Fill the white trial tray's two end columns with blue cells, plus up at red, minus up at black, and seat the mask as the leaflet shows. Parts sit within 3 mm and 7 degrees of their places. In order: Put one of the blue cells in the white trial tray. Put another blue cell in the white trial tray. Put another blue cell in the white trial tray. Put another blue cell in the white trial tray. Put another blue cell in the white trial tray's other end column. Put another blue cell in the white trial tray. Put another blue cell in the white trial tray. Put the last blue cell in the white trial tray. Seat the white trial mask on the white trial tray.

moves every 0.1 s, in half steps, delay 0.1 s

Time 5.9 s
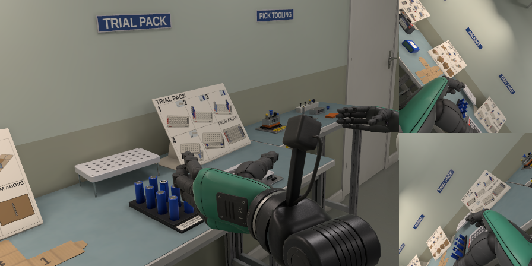C516 R608576516408497461461496592096t515488623i521606624m504606625r487607622l472604602e677660490 L509551376516499599599495484096t515512623i521394624m504394625r487393622l472396602e546631304

hold
R501492498e514492499 L501494498
R504478497502500501500e537474495 L505480496e491488509
R505460494e551452489 L507464495502500501500e489476512
R507448495e556436484 L508448493e490462511
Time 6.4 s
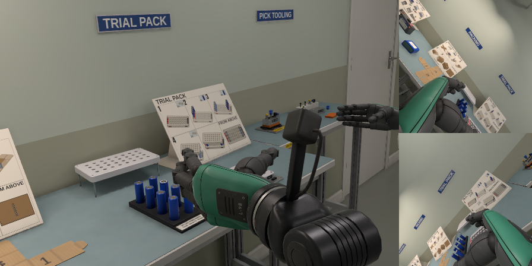C516 R609572515408497460461495592096t515488623i521606624m504606625r487607622l472604602e683655490 L510547375516498599599495484096t515512623i521394624m504394625r487393622l472396602e545629305

R505440496e553426485 L505442496e495448506
R503440499500500500500e546424486 L502440496500500500500e495444504
R500446500e537430486 L500446500e499446502
R499454502e531438485 L499452502e502452501
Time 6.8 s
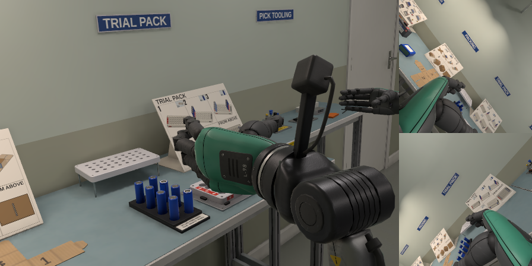C516 R609559515408496460460495592096t515488623i521606624m504606625r487607622l472604602e692640487 L511535374516498599599496484096t515512623i521394624m504394625r487393622l472396602e544618306

R499458502e526442484 L497458501e504456502
R499460502e525444484 L499460502e504458502
R499458502e525442486 L499458502e504458502
R499460502e525442486 L499458502e504456502
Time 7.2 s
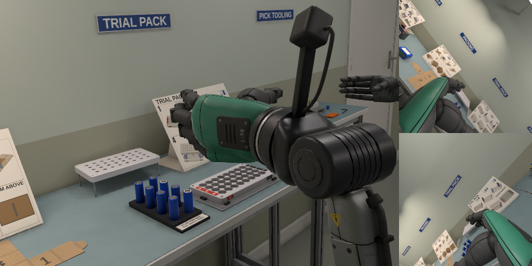C516 R609551515408496460460495592096t515488623i521606624m504606625r487607622l472604602e697628484 L510526375516498599599496484096t515512623i521394624m504394625r487393622l472396602e544609306

R499458502e527438487 L496458503e503456504
R498460504e530438486 L495460504e501458507
R496470503e529442484 L495468504498500499500e502466510
R496486503498500499500e528458485 L495484504e501480514
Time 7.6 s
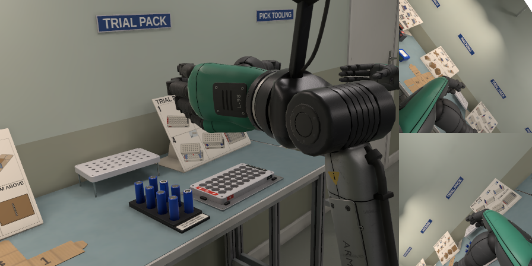C516 R609543515408496460460495592096t515488623i521606624m504606625r487607622l472604602e703616482 L510518375516498599599496484096t515512623i521394624m504394625r487393622l472396602e545601308

R498498504e520476492 Le498494512
R498504504
hold
hold
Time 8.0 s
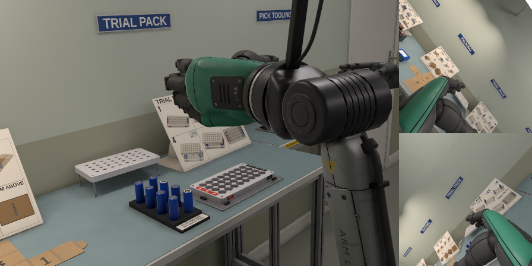C516 R608544516408496460460496592096t515488623i521606624m504606625r487607622l472604602e705613481 L509519376516499599599495484096t515512623i521394624m504394625r487393622l472396602e545601309

hold
hold
B502499500
B507498500
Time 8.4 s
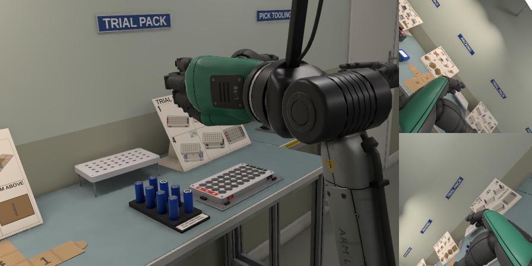C516 R608543516408496460460496592096t515488623i521606624m504606625r487607622l472604602e705613481 L509518376516499599599495484096t515512623i521394624m504394625r487393622l472396602e545601309

B513497500
B519496499
B524494499
B529493499
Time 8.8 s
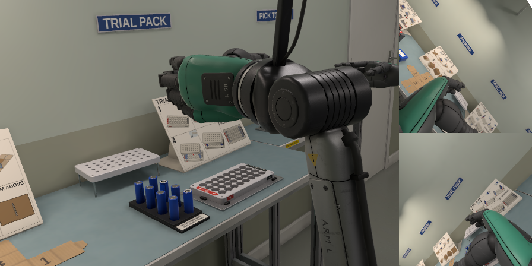C516 R605543522408496460460496592096t515488623i521606624m504606625r487607622l472604602e702613487 L506518382516499599599495484096t515512623i521394624m504394625r487393622l472396602e541601316

B534492500
B538491499
B542489499
L498500504 B544489499
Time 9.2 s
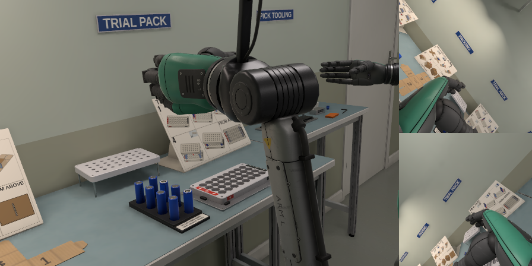C516 R598543535408497461461496592096t515488623i521606624m504606625r487607622l472604602e694613500 L498518395516499599599495484096t515512623i521394624m504394625r487393622l472396602e533601329

B547489499
B548488499
B549488499
B548488499
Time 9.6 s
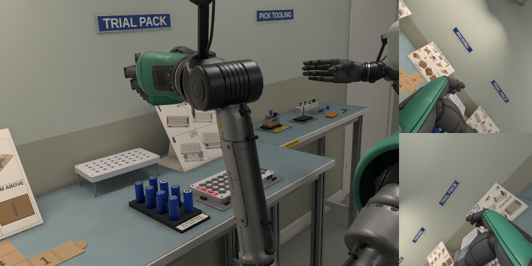C516 R588543552408497461461496592096t515488623i521606624m504606625r487607622l472604602e685613517 L488518413517499599598495483096t515512623i521394624m504394625r487393622l472396602e523601346

B547489499
B546488499
B544489499
B540490499
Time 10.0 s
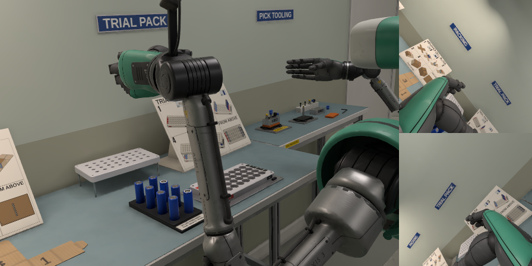C516 R579543569408496461461496592096t515488623i521606624m504606625r487607622l472604602e675613533 L478518430517499599598495483096t515512623i521394624m504394625r487393622l472396602e513601363

B536491499
B532492499
B528493499
B523495500
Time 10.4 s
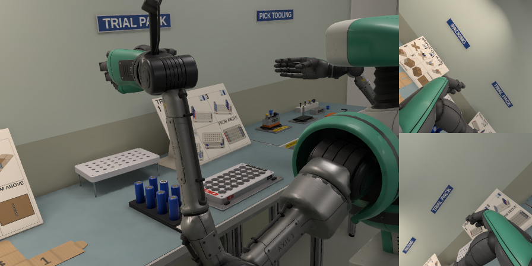C516 R572543581408496461461496592096t515488623i521606624m504606625r487607622l472604602e669613544 L472518442517499598598495483096t515512623i521394624m504394625r487393622l472396602e506600375

B517496500
B511497500
hold
hold
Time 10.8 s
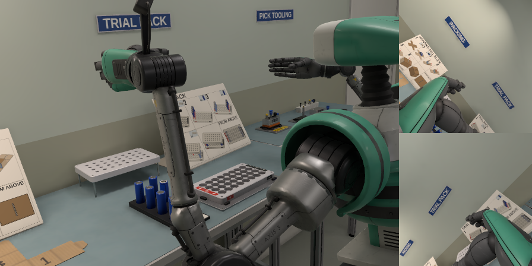C516 R570543586408496461461496592096t515488623i521606624m504606625r487607622l472604602e666613549 L469518447517499598598495483096t515512623i521394624m504394625r487393622l472396602e504600379

hold
hold
hold
hold
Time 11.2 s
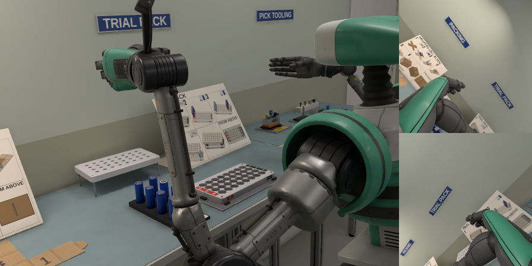C516 R570543585408496461461496592096t515488623i521606624m504606625r487607622l472604602e666613549 L469518446517499598598495483096t515512623i521394624m504394625r487393622l472396602e504600379

hold
hold
hold
Lr500501500
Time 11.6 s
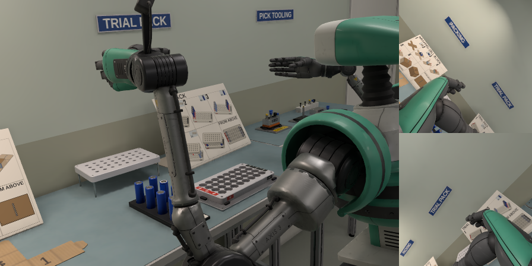C516 R570543585408496461461496592096t515488623i521606624m504606625r487607622l472604602e666613549 L469518446517499598598495483096t515512623i521394624m504394625r487393622l472396602e504601379

Li501500500m501500500r500518501l500505503
Li502500500r501547490l503533506
Li502500500m502500500r502562461l507560489
Lr502543450l507557460
Lr501517458l502529455
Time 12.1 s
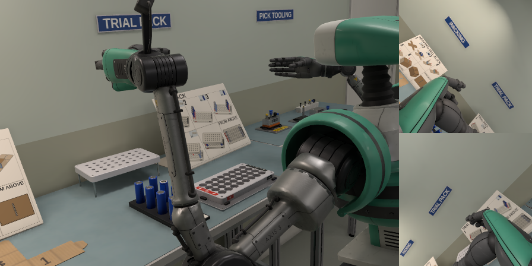C516 R570543585408496461461496592096t515488623i521606624m504606625r487607622l472604602e666613549 L469518446517499598598495483096t515512623i523395624m506394625r489453597l477446601e504600379

Ll500504472
Lr501501494l500498489
Lr501500498
Rr500499500
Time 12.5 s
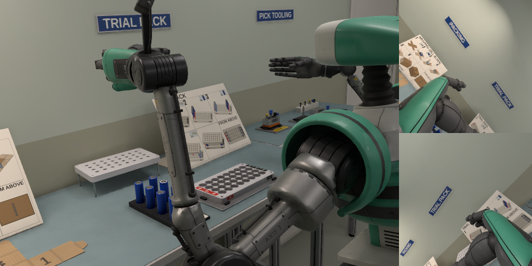C516 R570543585408496461461496592096t515488623i521606624m504606625r487607622l472604602e666613549 L469518446517499598598495483096t515512623i523394624m506394625r490460567l478461561e504600379

Ri501500500m501500500r500482501l500495503 Lr500500499l501500499
Ri502500500r501452490l503467506
Ri502500500m502500500r502438461l507440489
Rr502457449l507443460
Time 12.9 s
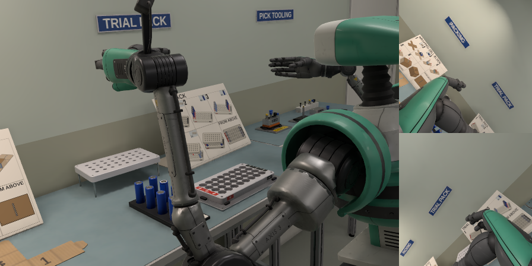C516 R570543585408496461461496592096t515488623i523605624m505606625r488570617l474582609e666613549 L469518446517499598598495483096t515512623i523394624m506394625r490460566l479461560e504600379

Rr501483462l502471455
Rr501498484l501495470
Rr501500497l500501491
Rt500502501i500495501m500498500r500500495l501501496 L499502502t500498501i500505501m500502500
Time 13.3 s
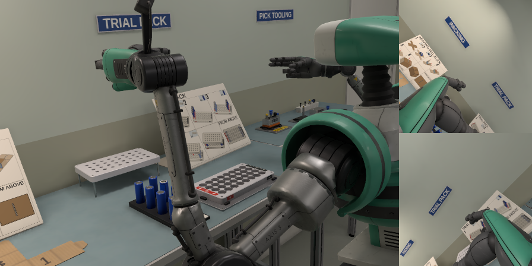C516 R570543585408496461461496592096t515488623i523606624m506606625r490540571l478538562e666613549 L469518446517499598598495483096t515512623i523394624m506394625r490460566l479461560e504600379

R501496498494494508500t500507501i500489501m500492500 L501514512495504506500t500493501i500511501m500508500
R502490496485486519500t500511501i501486501m500488500 L499530527485508515500t500489501i501514501m500512500
R503484495473478533500t500513501i501488500m500488500 L497550548474512527500t500487501i501512500m500512500
R502478492463470544500t500512500i500489500m500488500 L493568564468516535500t500488500i500511500m500512500
